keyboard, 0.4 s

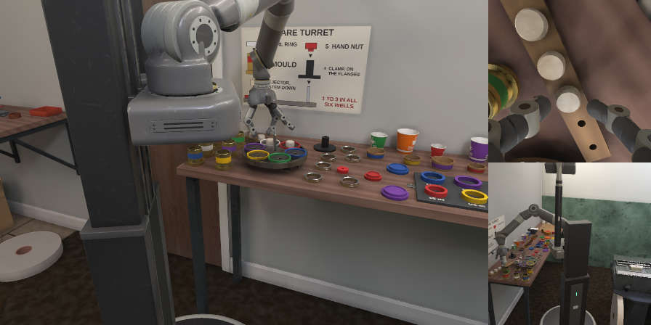R 65 404 1297, 0 100 0, 93 0 36, 39, tips 0 -32 176, 30 125 157, 0 29 178, -30 121 161. Base. Camera 458, -1 39 92, 100 1 0

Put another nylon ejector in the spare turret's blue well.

> f10 x16 thumb 0 6 0 middle 0 -6 0
